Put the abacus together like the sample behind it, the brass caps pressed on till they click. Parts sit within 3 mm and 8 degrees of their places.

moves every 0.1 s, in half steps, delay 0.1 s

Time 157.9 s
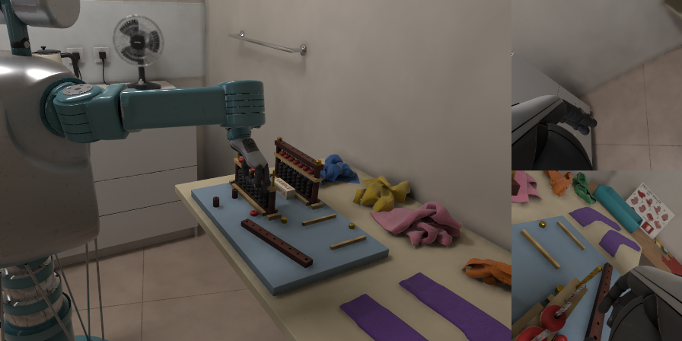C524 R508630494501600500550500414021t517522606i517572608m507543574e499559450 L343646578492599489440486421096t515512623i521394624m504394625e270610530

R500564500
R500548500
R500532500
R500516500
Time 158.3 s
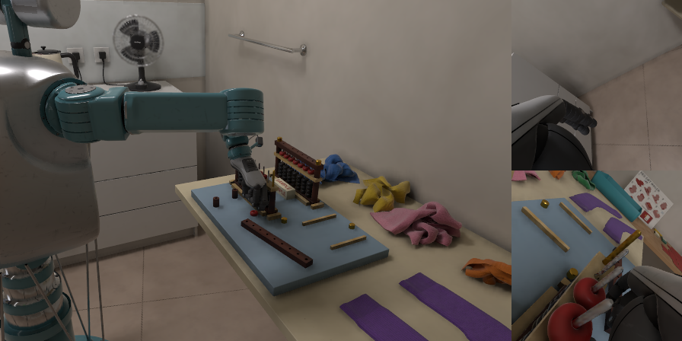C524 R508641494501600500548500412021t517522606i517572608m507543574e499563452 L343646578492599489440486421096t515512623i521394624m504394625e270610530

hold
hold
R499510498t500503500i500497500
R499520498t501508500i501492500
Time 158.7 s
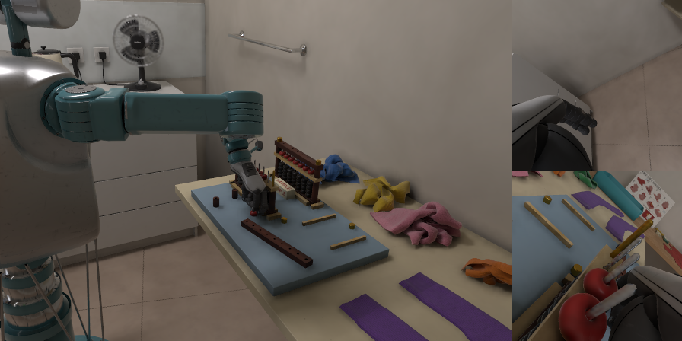C524 R508643494501600500548500412021t517522606i517572608m507543574e499564453 L343646578492599489440486421096t515512623i521394624m504394625e270610530

R500524500t500506501i500499500
R500520503t500502499i500498499m500500499
R498512501t500499500i500496500m500500501
Rt500501500
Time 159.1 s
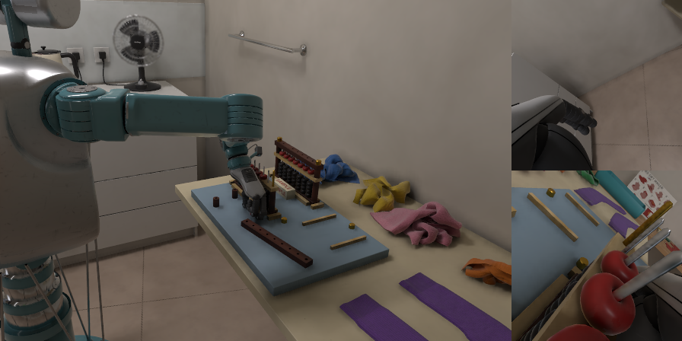C524 R508648494501600500548500412013t517527606i517567607m507543573e499566454 L343646578492599489440486421096t515512623i521394624m504394625e270610530

hold
Rt500504500i500496500
Rt500499500i500499500
R500498500t500501499i500497499m500500499
R500484500t501503498i501495498m500500497
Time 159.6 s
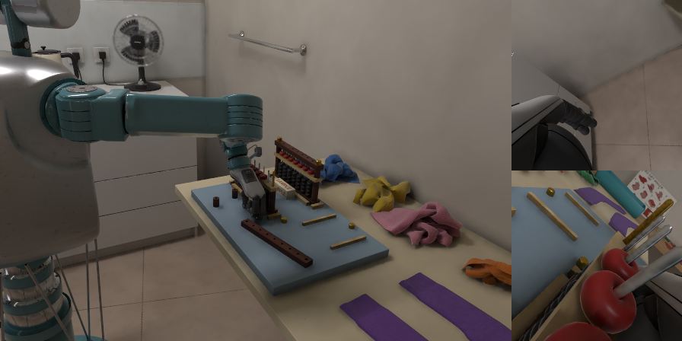C524 R508648494501600500548500412010t517528607i518564608m507543574e499566454 L343646578492599489440486421096t515512623i521394624m504394625e270610530

R500464500t501505498
R500436500t500503499i500497499m500500497e502466486
R500412500m500500497e502458482
R500396500m500500497e499454478
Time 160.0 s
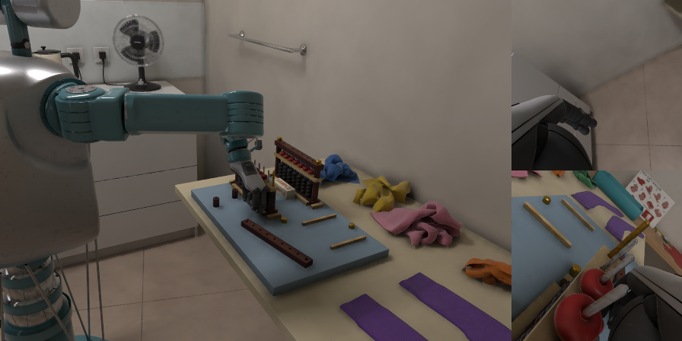C524 R508640494501600500548500412009t518529606i518563608m507543572e499563452 L343646578492599489440486421096t515512623i521394624m504394625e270610530

R500398500498498501500m500500497e496446481
R500426500498486501500t500502499i501495498m500500497e495452486
R500458500498472501500i501496498m500500497e497470485
R503478500500464500500t500501499m500501498e498482480
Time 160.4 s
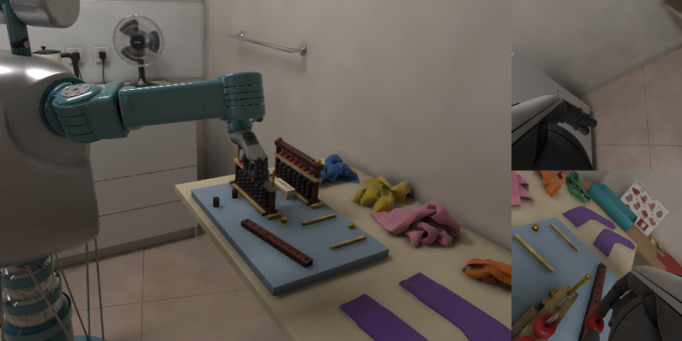C524 R508620494500600500552500414008t518530606i518563608m507543568e499552448 L343646578492599489440486421096t515512623i521394624m504394625e270610530

R503482500500462500500e498488477
R501484502500462500500m500501500
R501486502500464500500m500500501
R504486502500464500500
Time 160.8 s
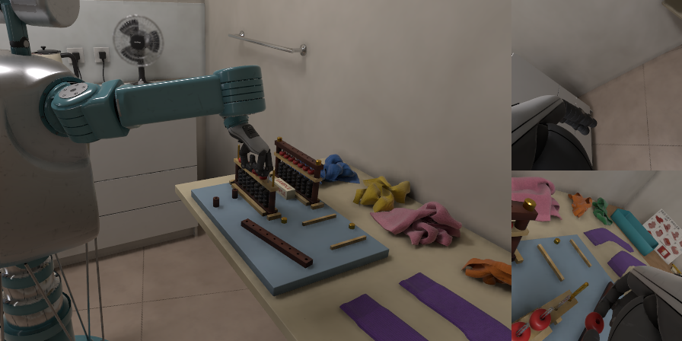C524 R508616494500600500575500434009t518530606i518563608m507544566e499549441 L343646578492599489440486421096t515512623i521394624m504394625e270609530

R504486502500464500500
R504488502500462500500
R505490504500462500500
R508490504500464500500
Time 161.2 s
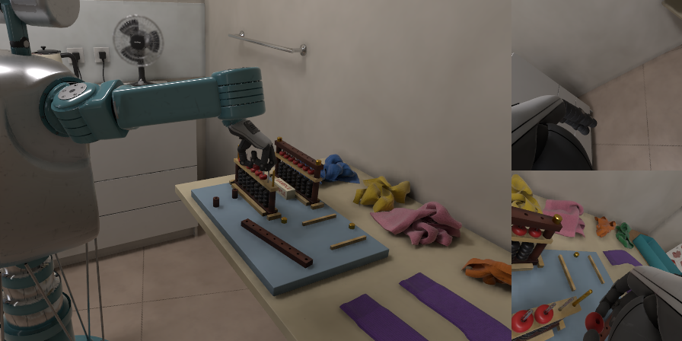C524 R509613495500600500589500454009t518530606i518563608m507544567e498549437 L343646578492599489440486421096t515512623i521394624m504394625e270609530

R508490504502464499500
R509492506502462499500
R511496505500462500500
R512500506500464500500
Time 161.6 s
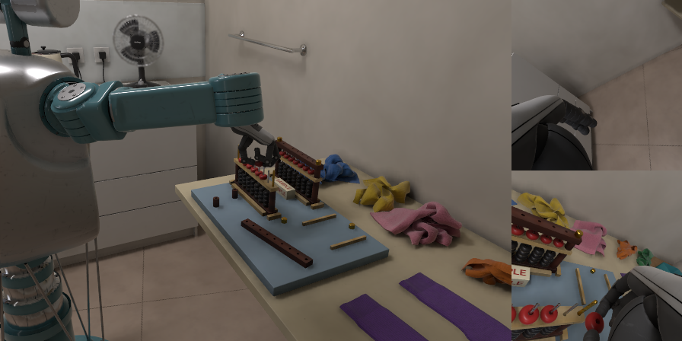C524 R511611496500600500598500480009t518530606i518563608m507544567e498551430 L343646578492599489440486421096t515512623i521394624m504394625e270609530

R512502506500464500500
R512504506500462500500
R513504508500462500500
R513506508500464500500
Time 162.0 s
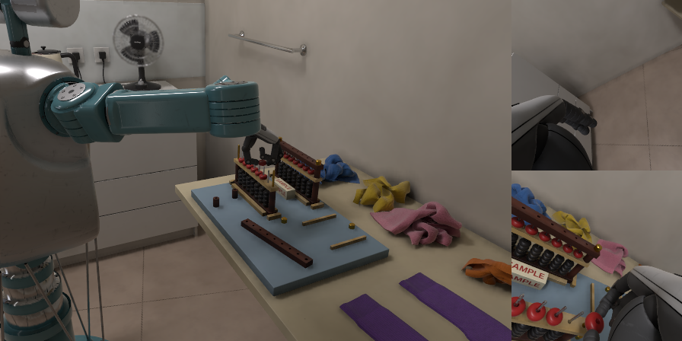C524 R513611497500600500600500507009t518530606i518563608m507544567e497553423 L343646578492599489440486421096t515512623i521394624m504394625e270609530

R513506508500464500500
R513506508500464500500
R515506507503464500500
R512510506503470500500
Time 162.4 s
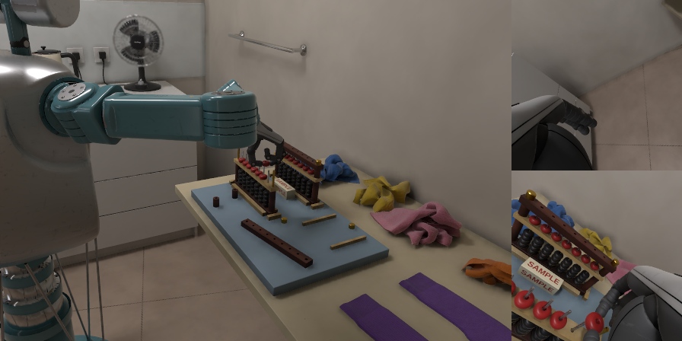C524 R516613499500600500593500536009t518530606i518563608m507544567e495557416 L343646578492599489440486421096t515512623i521394624m504394625e270609530

R508512504500480500500
R504508502500490500500
hold
hold
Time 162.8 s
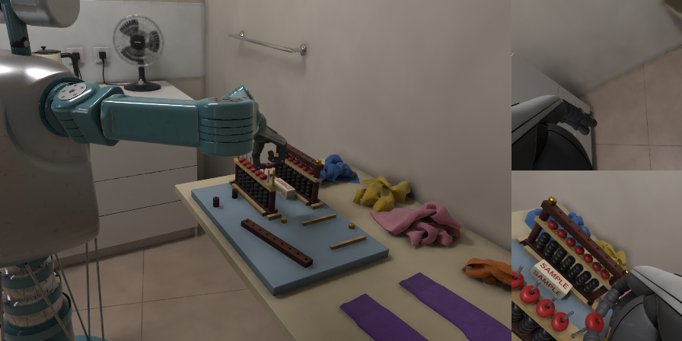C524 R518615500500600500588500548009t518530606i518563608m507544567e494558415 L343646578492599489440486421096t515512623i521394624m504394625e270609530

R502504499
R503510498
R502516499
R500522500
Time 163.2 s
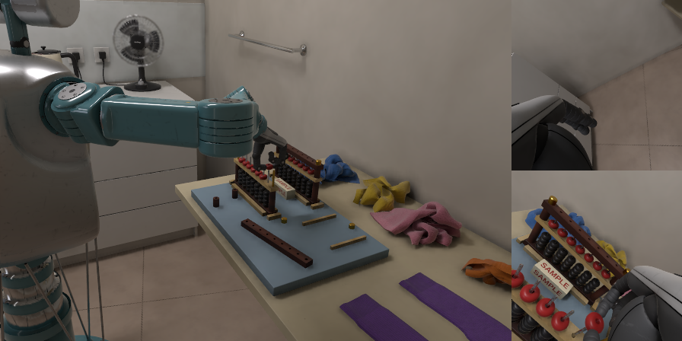C524 R518615500500600501588500548009t518530606i518563608m507544567e494558414 L343646578492599489440486421096t515512623i521394624m504394625e270609530

R500532500
R500540500
R500534500
R500522500
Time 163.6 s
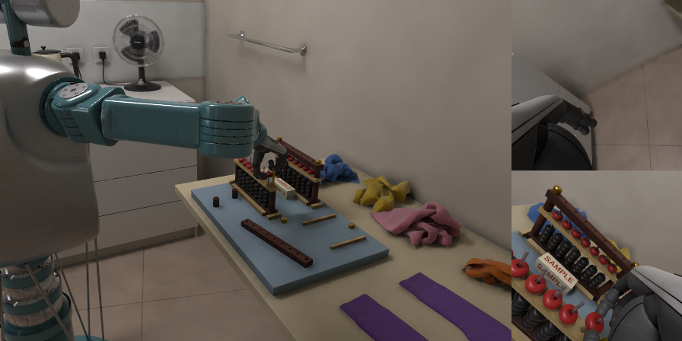C524 R518622500500600501588500548009t518530606i518563608m507544567e495559415 L343646578492599489440486421096t515512623i521394624m504394625e270609530

R500512500
hold
hold
hold
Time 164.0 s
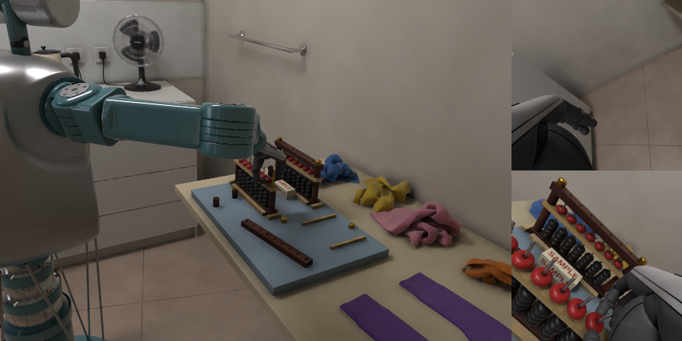C524 R518625500500600501588500548009t518530606i518563608m507544567e495560416 L343646578492599489440486421096t515512623i521394624m504394625e270609530

R499498498t500501500i500498499
Rt500500499i500499500
R500498500t500499500i500501500
R501498502t500498500i500502500
R501494502t500497501i500502500
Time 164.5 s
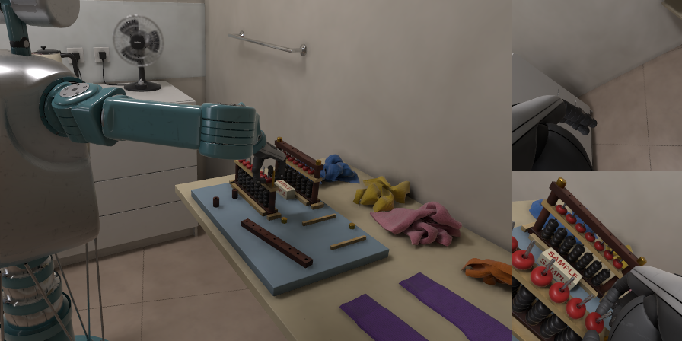C524 R518625500500600501588500548010t518529606i518564608m507544567e495560415 L343646578492599489440486421096t515512623i521394624m504394625e270609530

R500490500t500497500i500503500
R499478498t500496500i500503500
R496464501t499498500i499503500m500500503
R476444505m500500505
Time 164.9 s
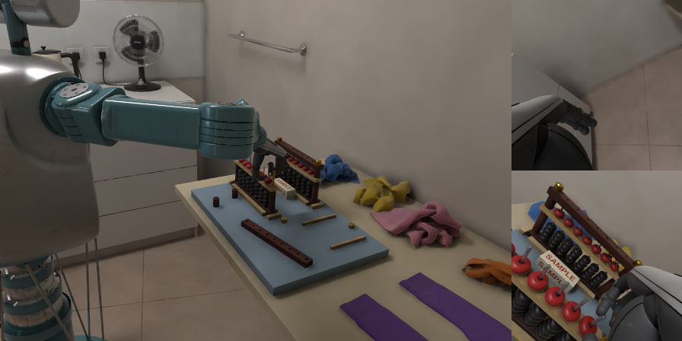C524 R518621500500600501588500548016t518525606i518568608m507544567e494560415 L343646578492599489440486421096t515512623i521394624m504394625e270609530

R454438508m500500506
R426466510
R409508513m500500503
R404542514
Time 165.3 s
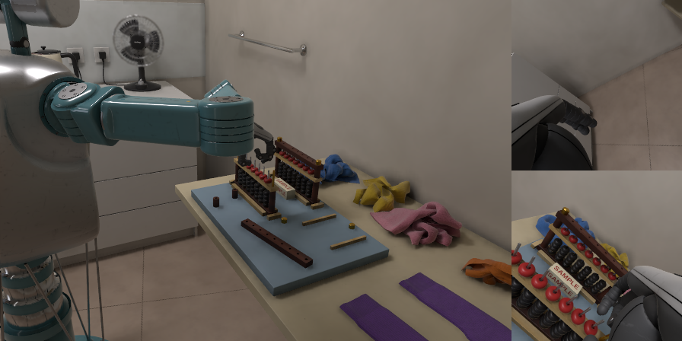C524 R506613501500600501588499548017t517524607i517569608m507544573e495558415 L343646578492599489440486421096t515512623i521394624m504394625e270609530

R409558513498500501500e517496559
R418570512
R430576512
R450576509
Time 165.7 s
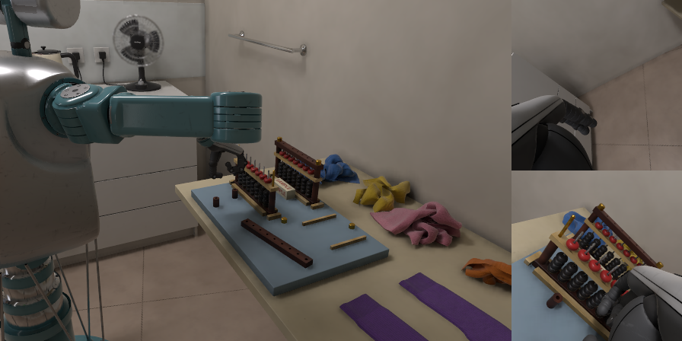C524 R488625504500600500588500548017t517524607i517569608m507544574e498557427 L343646578492599489440486421096t515512623i521394624m504394625e270610530

R471568504
R486550500
R496532501
R500516500e500502507
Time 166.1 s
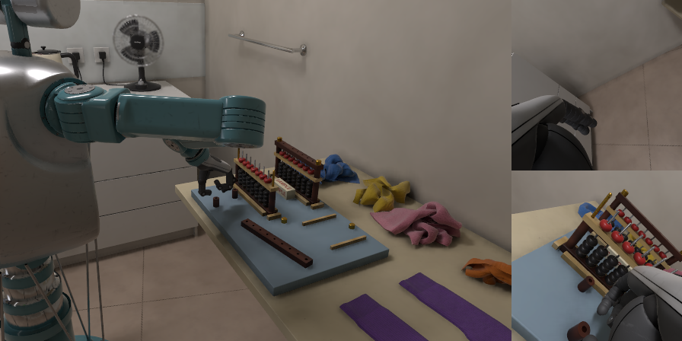C524 R482638505500600500588500548017t517524607i517569608m507544574e500563436 L343646578492599489440486421096t515512623i521394624m504394625e270610530

R500506500
hold
hold
R500512500t501503500i501497500
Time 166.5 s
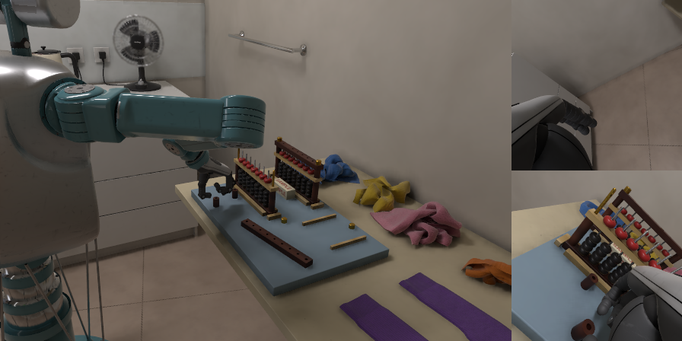C524 R482639505500600500588500548017t517524607i517569608m507544574e500563437 L343646578492599489440486421096t515512623i521394624m504394625e270610530

R501524502t501509500i501495500
R501526502t501510500i501495500e499522506
R500522500i500495500e498524501
R499514498t500499500i500495500e499516498
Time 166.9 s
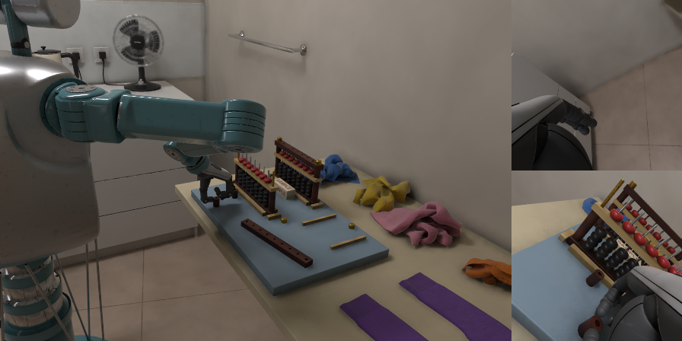C524 R482644505500600500588500548006t518532607i518564608m507544574e500566438 L343646578492599489440486421096t515512623i521394624m504394625e270610530

Ri501495500
Rt500495499i501498499
Rt500500498i500498498m500500497
Rt500503498i500497497
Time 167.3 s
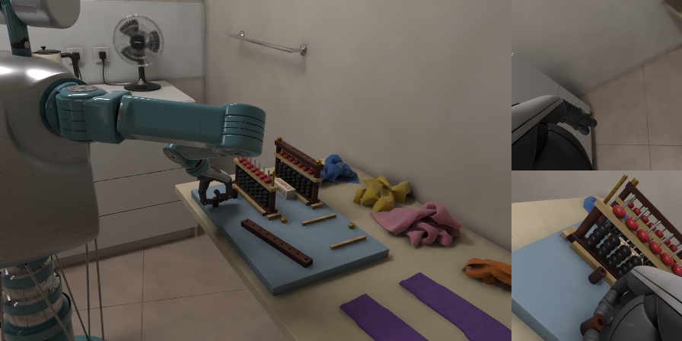C524 R482645505500600500588500548007t518530607i519560608m507544574e500568438 L343646578492599489440486421096t515512623i521394624m504394625e270610530

R500496500t501506498i501494498m500500497
R501484502m500500497
R502466506t500504499m500500497
R507440517t500505498i501494497m500500497
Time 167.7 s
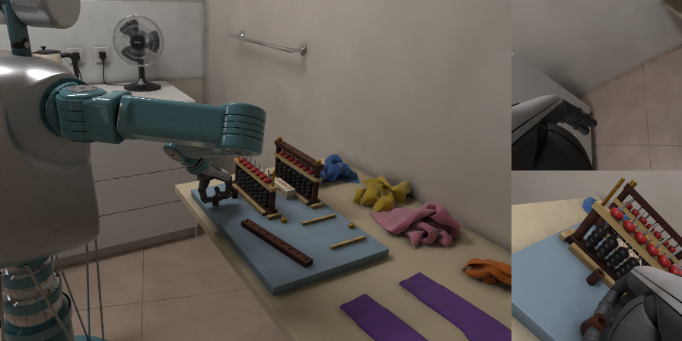C524 R482643505500600500588500548005t518532606i519559608m507544570e500567438 L343646578492599489440486421096t515512623i521394624m504394625e270610530

R513422532m500500497
R520416549m500500497e501456522
R525420563e500454534
R528426574m500500497e498458546
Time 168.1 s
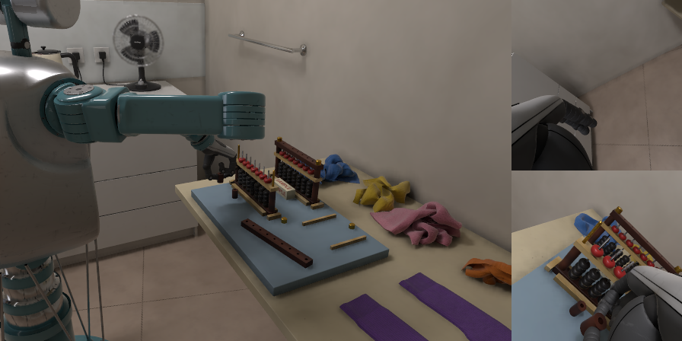C524 R485627513500600500588500548004t518532606i519560608m507544566e500560439 L343646578492599489440486421096t515512623i521394624m504394625e270610530

R531432579e496462550
R531436579
R530440577m500501498
R527456569
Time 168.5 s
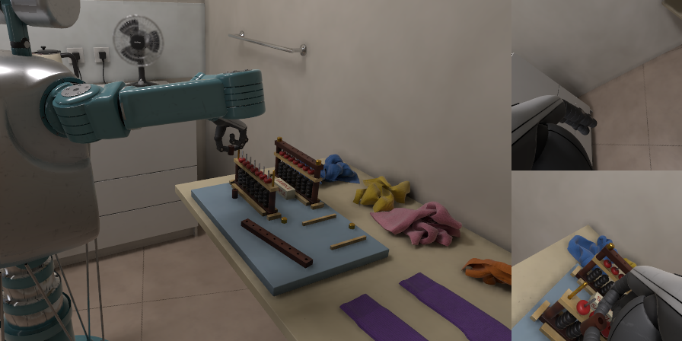C524 R492612529500600500588500548004t518532606i519560608m507544564e499552449 L343646578492599489440486421096t515512623i521394624m504394625e270610530

R523472557
R515494536
R506512515
R502514503
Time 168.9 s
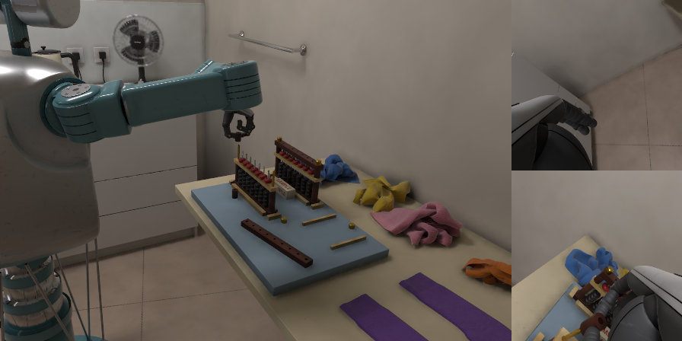C524 R496609540500600500588500548005t518532606i519560608m507545562e497550458 L343646578492599489440486421096t515512623i521394624m504394625e270610530

hold
hold
hold
R502506499501500494500
R502512499503500490500
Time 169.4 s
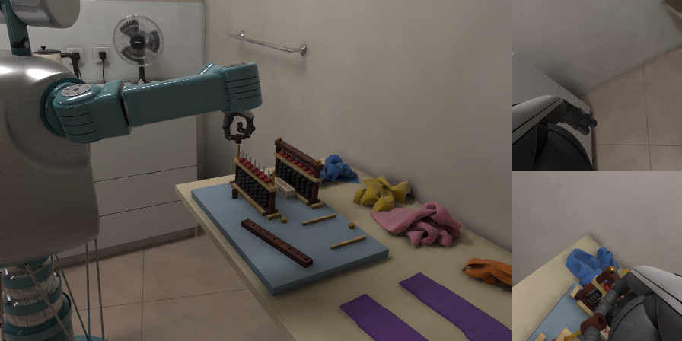C524 R496609540500600500588500548005t518532606i519560608m507545562e497551459 L343646578492599489440486421096t515512623i521394624m504394625e270610530

R499520498
R499528498e501506502
R500540500e500510507
R500548500
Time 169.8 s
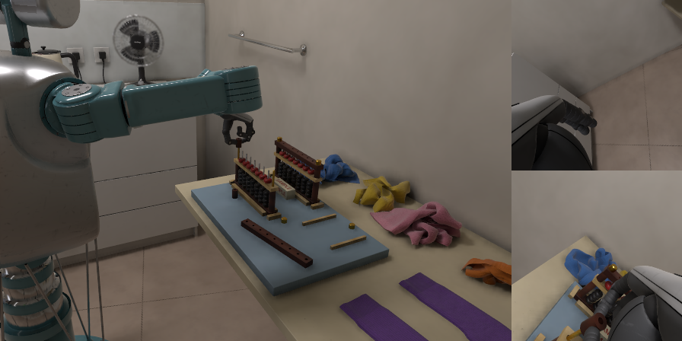C524 R496614540504600502588496548005t518533606i519560608m507545562e497553459 L343646578492599489440486421096t515512623i521394624m504394625e270610530

R500542500
R500528500
R500512500
R500504500
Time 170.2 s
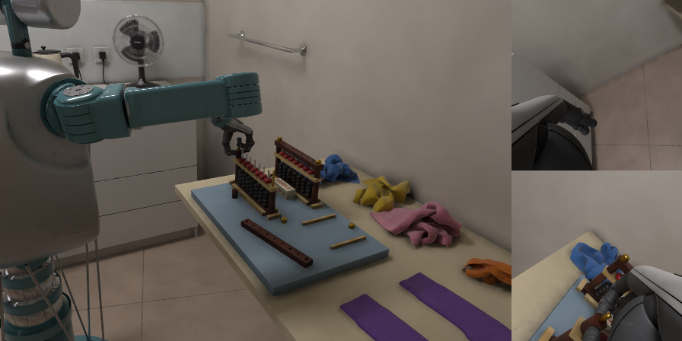C524 R496622540504600501588496548005t518533606i519560608m507545562e497556460 L343646578492599489440486421096t515512623i521394624m504394625e270610530

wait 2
R500498500t500503499i501495498
Rt500501499i500498499
R500498500t500499500i500501500
R500498500t500498500
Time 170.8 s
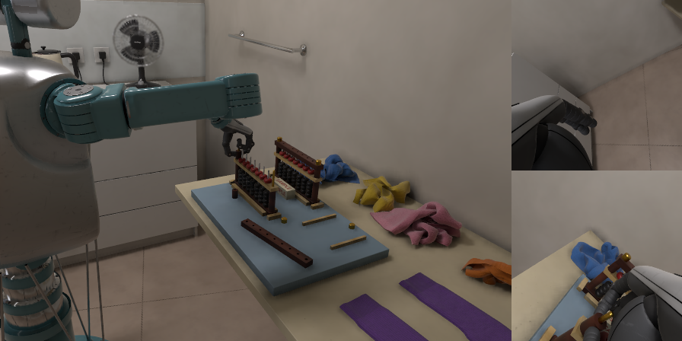C524 R496622540504600501588496548005t518532606i519560608m507545562e497556460 L343646578492599489440486421096t515512623i521394624m504394625e270610530

R500494500t500497500i500502500
R500490500t500497500i500502500
R499482498500504500500t499494500i499507500m500499502
R499472496500510500500t499495501i499507500m500499506
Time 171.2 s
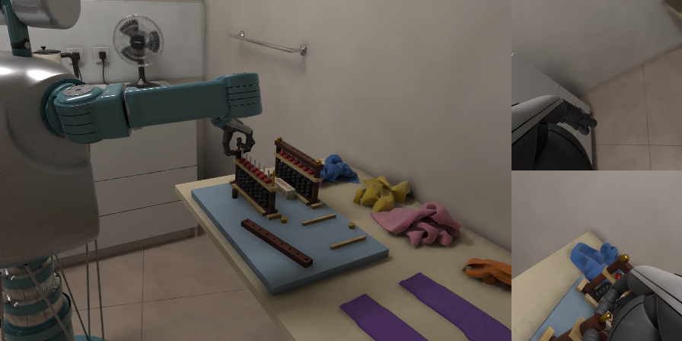C524 R496620540504600502588496548009t518529606i518563608m507545562e497555460 L343646578492599489440486421096t515512623i521394624m504394625e270610530

R498468484500520500500t499496500m500498507
R498472472500530500500m500499507
R497480468501536502500m499500506e497482502
R497484468500538503500e496484505
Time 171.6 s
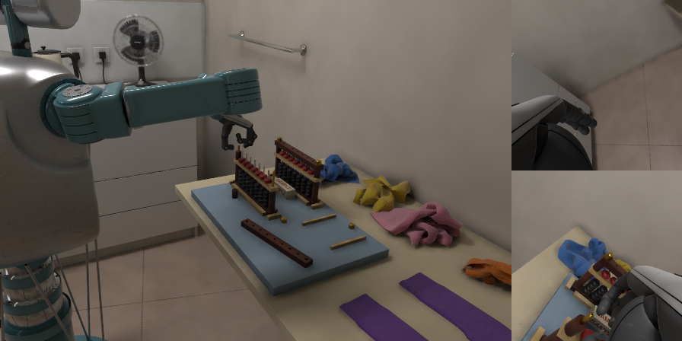C524 R496614536504600501595496532016t517524606i517569608m507543570e497552460 L343646578492599489440486421096t515512623i521394624m504394625e270610530

R497486468498538501500m500501503
R495488469498538501500
R495490469500536500500m500500501
R496494471501536502500
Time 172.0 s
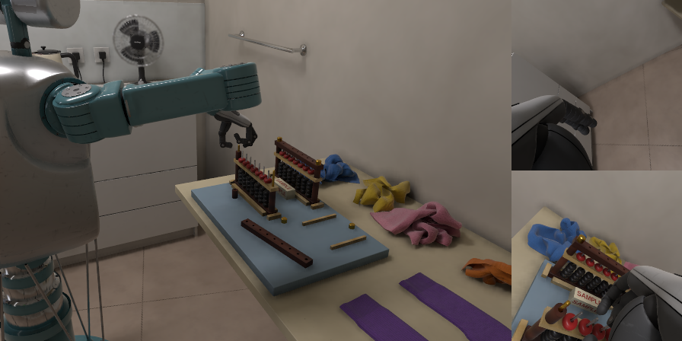C524 R495612530503600501600497508017t517524606i517569608m506544574e497551461 L343646578492599489440486421096t515512623i521394624m504394625e270610530

R496502471500536503500
R496510471498538501500e497494510
R497518475498538501500e493486517
R499522481500538500500e493484517
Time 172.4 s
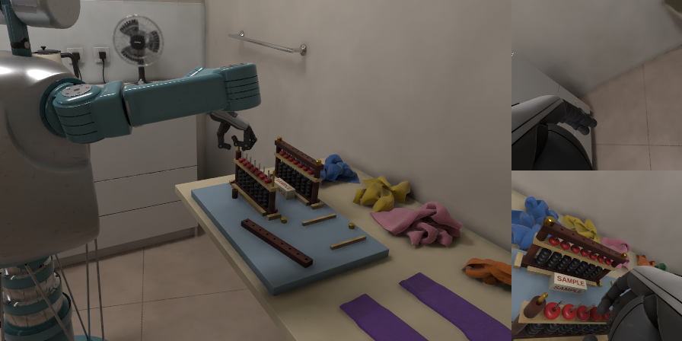C524 R494612522502600500597498478017t517524606i517569608m506543574e496550463 L343646578492599489440486421096t515512623i521394624m504394625e270610530

R500528486501536502500e492492520
R500532490501536502500e493502522
R500536493500536503500
R498540494500536503500
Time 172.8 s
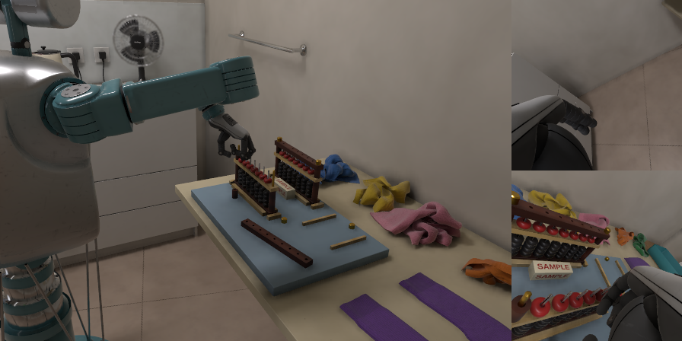C524 R494617520501600501589499455017t517524606i517569608m506543574e495549466 L343646578492599489440486421096t515512623i521394624m504394625e270610530

R499550498500532500500
R500560500500526500500
R500566500500514500500
R500564500
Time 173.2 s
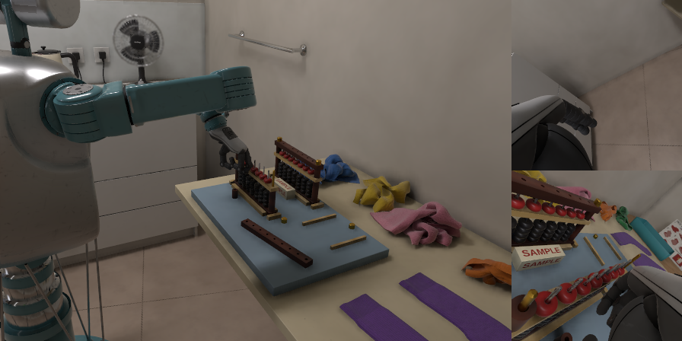C524 R494628519501600500577500436017t517524606i517569608m506543574e494556471 L343646578492599489440486421096t515512623i521394624m504394625e270610530

R502550499500500500500
R500532500
R500514500
hold
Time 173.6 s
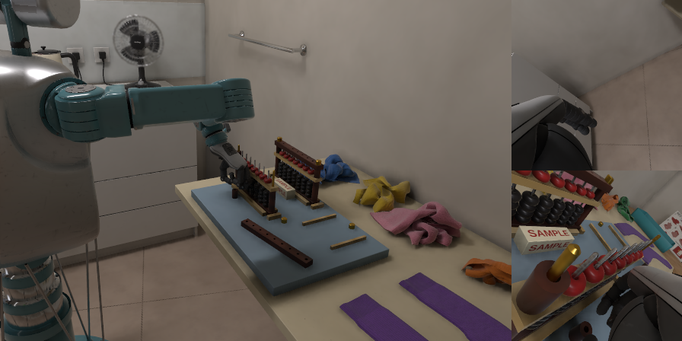C524 R494639519500600500575500434017t517524606i517569608m506543574e493562473 L343646578492599489440486421096t515512623i521394624m504394625e270610530

hold
R500512500t500503500i500497499
R501524502t500508500i500494499
R501528502t500511500i500495500e497510507
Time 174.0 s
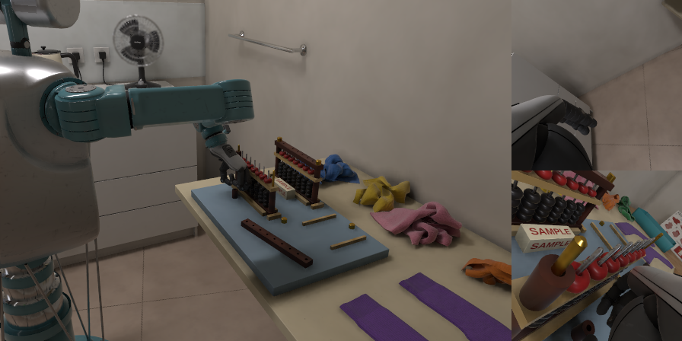C524 R494640519500600500575500434016t517525606i517569608m506543574e493563473 L343646578492599489440486421096t515512623i521394624m504394625e270610530

R500522500i500495500e497506507
R500512500t501504500i501495500
Rt500496500i500497500
Rt500494499i500498499
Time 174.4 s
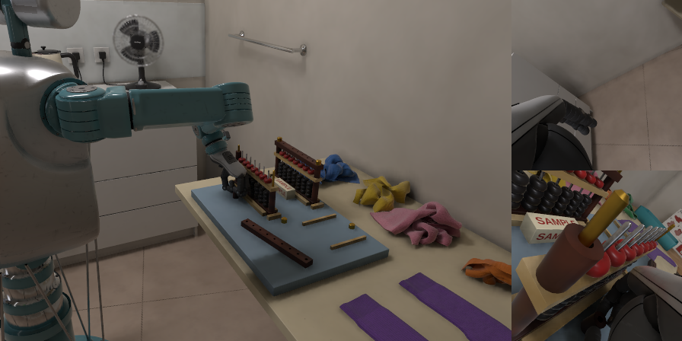C524 R494645519500600500575500434004t517534607i518563608m506543574e493565475 L343646578492599489440486421096t515512623i521394624m504394625e270610530

Rt500498498i501497498m500500497
Rt501504498i501493497
R500498500i501494498m500500497
R500484500m500500497
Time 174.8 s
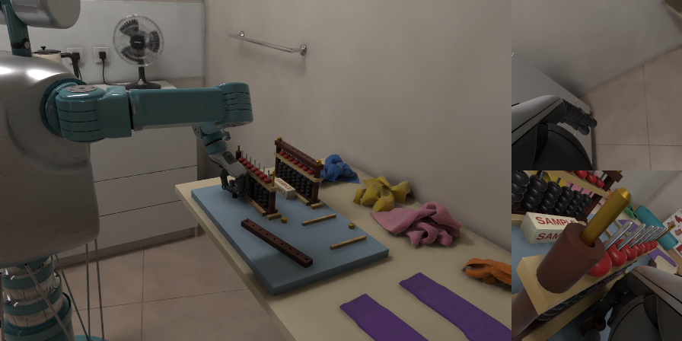C524 R494645519500600500575500434006t517531605i518560607m506543572e493565475 L343646578492599489440486421096t515512623i521394624m504394625e270610530

R500464500t500505498i501495498m500500497
R500438500m500500497
R500418500500496500500i501494497m500500497
R503418498500482500500t500504498m500500497e508452473
